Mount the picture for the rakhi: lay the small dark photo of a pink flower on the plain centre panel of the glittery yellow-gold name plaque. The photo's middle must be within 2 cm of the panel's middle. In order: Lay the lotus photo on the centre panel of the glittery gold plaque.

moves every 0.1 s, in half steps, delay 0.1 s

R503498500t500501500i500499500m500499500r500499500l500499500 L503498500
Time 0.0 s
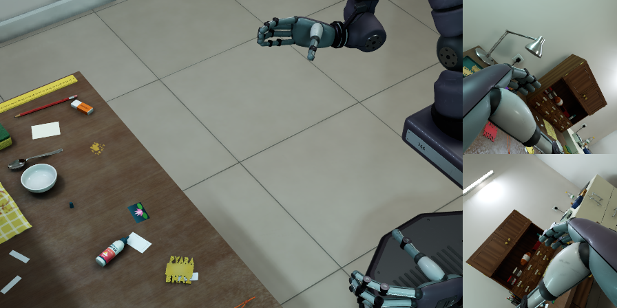C546 R525773609445485418418489556114t515476637i521609641m504609641r487610636l472611618e592701644 L557769453422493562562509578114t515524637i521391641m504391641r487390636l472389618e658704472

R496498495503498500500t500511502i500488500m500488500r500488500l501490503
R484498487508496501500l501489502
R460498471520488502500t500517502i500489500m500488500r500488500l500485501
R435500453533482502500t500514500i500488500m500488500r500488500l500488500
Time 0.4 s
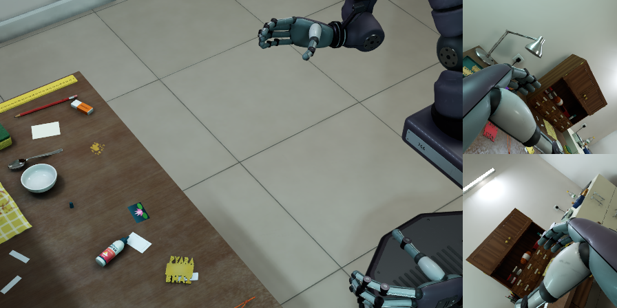C546 R523773607447487416417487555097t515486639i521598641m504599641r487599636l473600621e592700643 L557769453422493562562509578114t515524637i521391641m504391641r487390636l472389618e658703472

R410506432545474501500t500512500i500488500m500488500r500488500l500488500
R390512417555470504500t500510500i500488500m500488500r500488500l500488500
R379522408562466503500t500511500i500488500m500488500r500488500l500488500
R374532405565466503500t500510500i500488500m500488500r500488500l500488500
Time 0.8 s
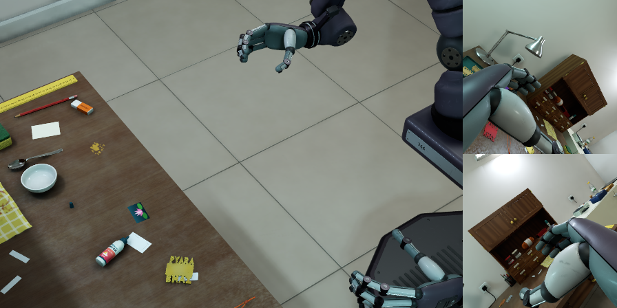C546 R508776596460509409410474536067t515501640i521584641m504584641r488584636l473584621e590700640 L557769453422493562562509578114t515524637i521391641m504391641r487390636l472389618e658703472

R375542403565466503500t500508500i500488500m500488500r500489500l500495500
R375550403565464503500t500505500i500495500m500495500r500495500l500496500
R378558404568464503500t500497500i500499500m500499500r500496500
R382564405568466503500t500503500i500495499m500498499
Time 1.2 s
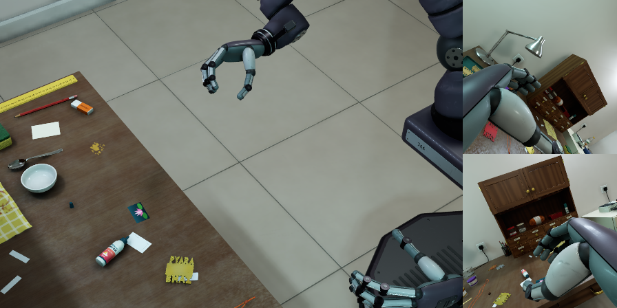C546 R488786579480542412406465504045t515511640i521572641m504572641r488573636l473575621e580704638 L557769453422493562562509578114t515524637i521391641m504391641r487390636l472389618e658703472

R386570407566466505500t500501500i500498500m500498500
R391574409566466505500t500503500
R394578414566466505500t500502500i500499500m500499500
R400580417568466506500i500501500
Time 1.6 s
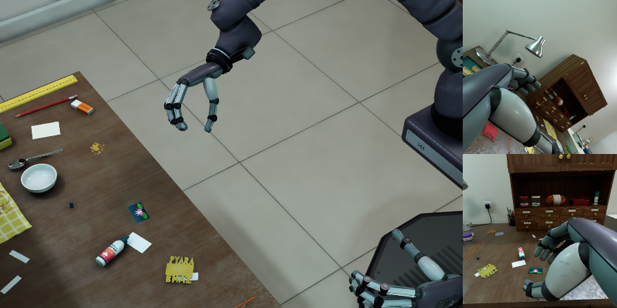C546 R470800565496572431410468471043t515512640i521570641m504571641r488571636l473574621e565713630 L557769453422493562562509578114t515524637i521391641m504391641r487390636l472389618e658703472

R407582419568466506500
R415582423568466506500
R425582425568464506500m500501500
R432580431568464506500
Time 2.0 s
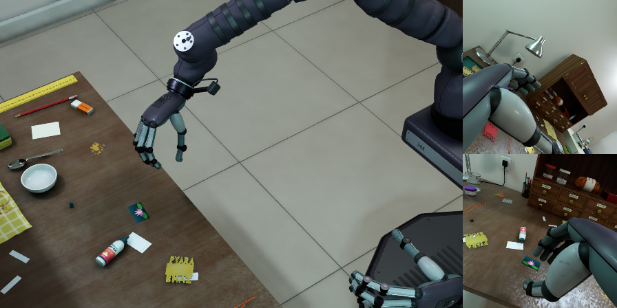C546 R454815553505593462419482444042t515514640i521570641m504570640r488571636l473574621e550725608 L557769453422493562562509578114t515524637i521391641m504391641r487390636l472389618e658703472

R445576439564466504500
R455568449555472504500
R466558463539480504500
R477546475
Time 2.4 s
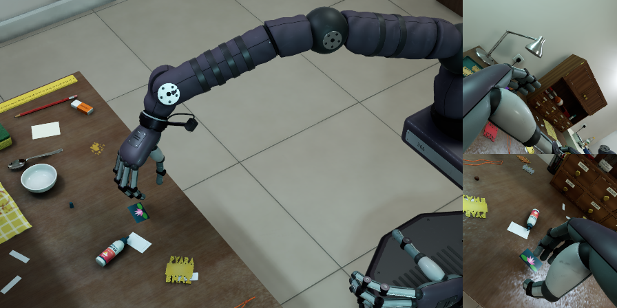C546 R445828545508600497432503426042t515514640i521570641m504571640r488571636l473574621e543745584 L557769453422493562562509578114t515524637i521391641m504391641r487390636l472389618e658703472

R487530487
R495516497
hold
hold
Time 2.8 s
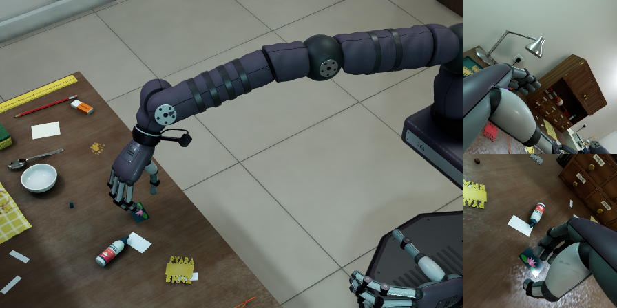C546 R442833543507600503435507425042t515514640i521570641m504571640r488571636l473574621e541758578 L558769453422493562562509578114t515524637i521391641m504391641r487390636l472389618e658703472

hold
R503498500
hold
hold
R506496501
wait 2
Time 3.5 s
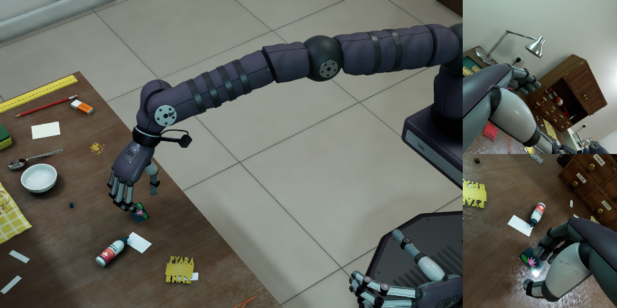C546 R442833542507600503434507425042t515514640i521570641m504571640r488571636l473574621e541759578 L557769453422493562562509578114t515524637i521391641m504391641r487390636l472389618e658703472

hold
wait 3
R504502502
R504506502
R504510502
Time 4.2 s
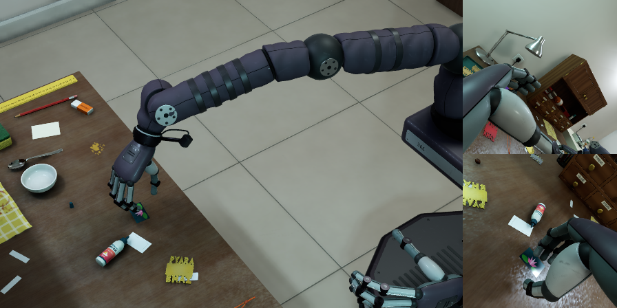C546 R442833542507600503434507425042t515514640i521570641m504571640r488571636l473574621e541758578 L557769453422493562562509578114t515524637i521391641m504391641r487390636l472389618e658703472

R506510501501500502500
R506510501
R506508501
R504508502
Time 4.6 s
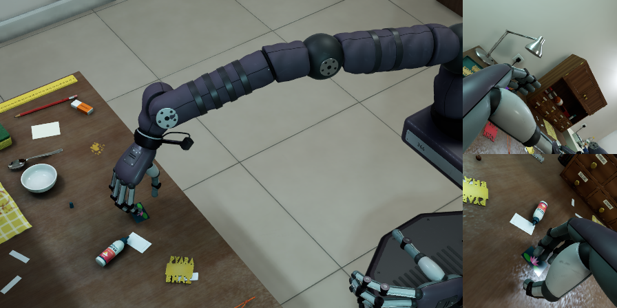C546 R443835542506600504435507425042t515514640i521570641m504571640r488571636l473574621e541757578 L557769453422493562562509578114t515524637i521391641m504391641r487390636l472389618e658703472

R504510502
R503512500
R503512500
R503512500
